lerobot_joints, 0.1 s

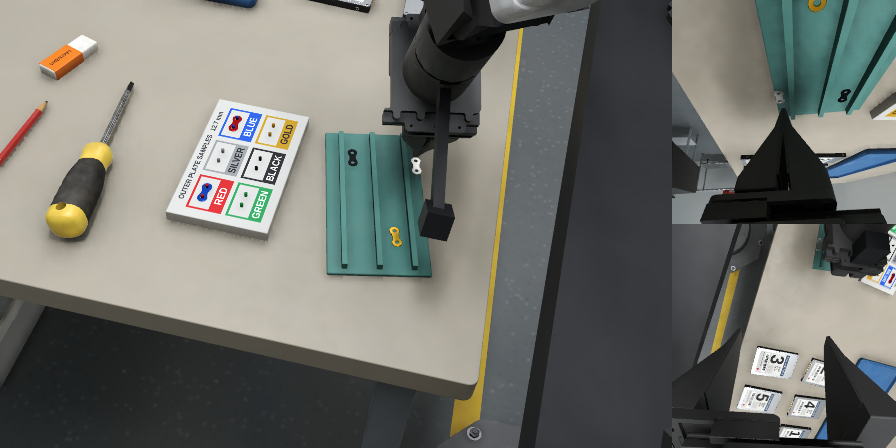R joints 17 -20 115 76 80 87, 244 -170 217, 11 21 -97, 93 32 17, 75. L joints 52 23 116 12 81 -17, 303 -37 29, 17 -49 -85, 95 32 1, 0. Camera 255 495 548, 14 -62 -77, -95 -29 6
{"right_j1.pos": 16.5, "right_j2.pos": -20.4, "right_j3.pos": 114.8, "right_j4.pos": 76.1, "right_j5.pos": 80.4, "right_j6.pos": 87.4, "right_grip.pos": 100, "left_j1.pos": 52.1, "left_j2.pos": 22.5, "left_j3.pos": 115.7, "left_j4.pos": 11.8, "left_j5.pos": 80.6, "left_j6.pos": -17.0, "left_grip.pos": 0}

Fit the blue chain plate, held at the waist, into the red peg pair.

{"right_j1.pos": 16.5, "right_j2.pos": -20.4, "right_j3.pos": 114.8, "right_j4.pos": 76.1, "right_j5.pos": 80.4, "right_j6.pos": 87.4, "right_grip.pos": 100, "left_j1.pos": 52.1, "left_j2.pos": 22.5, "left_j3.pos": 115.6, "left_j4.pos": 11.9, "left_j5.pos": 80.1, "left_j6.pos": -17.0, "left_grip.pos": 0}
